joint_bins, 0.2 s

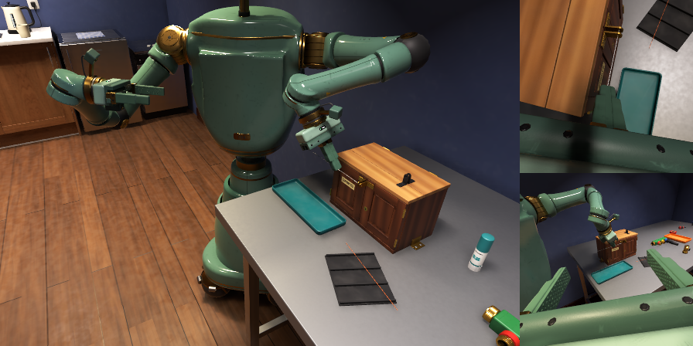R joints 47 32 -10 99 -90 105 -91, 459 -149 1168, -14 99 -9, 98 15 16, 110. L joints 114 51 -117 129 -154 124 68, 423 313 996, 22 50 -83, 61 -74 -29, 0. Torso joints 324. Camera 1214 256 1450, -84 -15 -53, -18 98 0

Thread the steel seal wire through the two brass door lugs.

128 128 128 128 128 128 128 255 128 130 127 123 128 124 123 0 128
